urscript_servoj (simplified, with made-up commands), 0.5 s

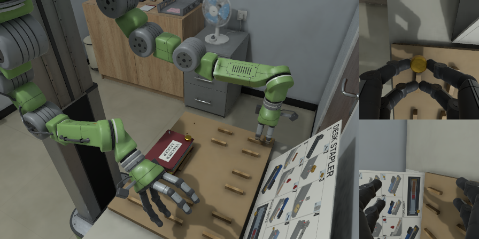R joints 2 -44 60 95 154 66 -20, 549 -241 1019, 81 -14 -57, -58 -10 -81, 114, tips 18 -65 147, 18 65 147, -18 65 147, -18 -65 146. L joints 3 37 32 23 143 112 -126, 657 233 920, 0 0 -100, 7 -100 0, 19, tips 18 17 147, 18 -19 146, -18 -8 142, -18 7 142. Torso joints 775. Base. Camera 744 -540 1619, -39 66 -64, 87 49 -3
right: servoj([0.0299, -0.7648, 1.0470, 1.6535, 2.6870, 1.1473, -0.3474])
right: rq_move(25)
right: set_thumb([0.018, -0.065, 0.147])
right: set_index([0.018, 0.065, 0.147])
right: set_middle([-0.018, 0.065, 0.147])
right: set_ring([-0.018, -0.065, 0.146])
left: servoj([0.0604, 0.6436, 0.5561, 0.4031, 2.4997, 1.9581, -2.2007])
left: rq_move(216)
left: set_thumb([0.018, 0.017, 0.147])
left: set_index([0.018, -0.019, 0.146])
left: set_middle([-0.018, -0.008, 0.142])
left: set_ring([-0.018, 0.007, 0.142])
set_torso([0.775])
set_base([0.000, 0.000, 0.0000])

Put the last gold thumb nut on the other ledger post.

right: set_thumb([0.018, -0.066, 0.147])
right: set_index([0.018, 0.064, 0.147])
right: set_ring([-0.018, -0.066, 0.146])
left: servoj([0.0608, 0.6338, 0.5873, 0.4029, 2.4831, 1.9896, -2.2179])
left: rq_move(246)
left: set_thumb([0.018, 0.008, 0.143])
left: set_index([0.018, -0.006, 0.141])
left: set_middle([-0.018, -0.007, 0.142])
left: set_ring([-0.018, 0.006, 0.142])
set_base([0.000, 0.000, 0.0001])
